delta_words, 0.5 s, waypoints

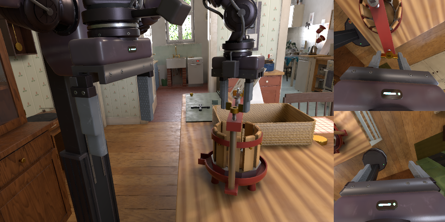R -66 110 276, 0 100 0, -41 0 -91, 110. L 163 158 497, 0 100 0, 75 0 -66, 47. Base. Camera 447, -2 31 95, 100 6 0

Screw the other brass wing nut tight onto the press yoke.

R right 0 L left 1 down 6 away 1 close 10 B500500500
